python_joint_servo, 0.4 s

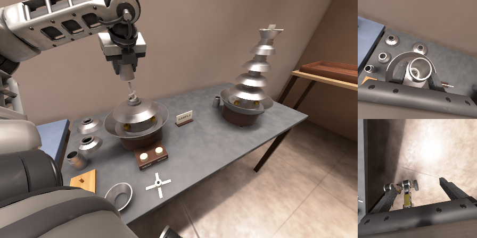R joints 128 66 -110 109 -71 99 -138, 387 -309 253, 0 0 -100, 0 -100 0, 110. L joints 145 70 -118 115 -104 114 96, 392 437 346, 26 58 -77, 91 -41 0, 47. Torso joints 299. Base. Head 31 38. Camera 114 45 465, 67 41 -61, 52 -85 0
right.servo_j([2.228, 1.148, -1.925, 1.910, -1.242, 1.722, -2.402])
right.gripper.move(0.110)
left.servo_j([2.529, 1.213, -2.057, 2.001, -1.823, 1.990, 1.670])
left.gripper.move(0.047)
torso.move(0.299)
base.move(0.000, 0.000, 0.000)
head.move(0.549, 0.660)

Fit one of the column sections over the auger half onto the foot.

right.servo_j([2.229, 1.149, -1.925, 1.910, -1.242, 1.722, -2.403])
left.servo_j([2.475, 1.261, -2.076, 2.067, -1.879, 1.946, 1.710])
left.gripper.move(0.037)
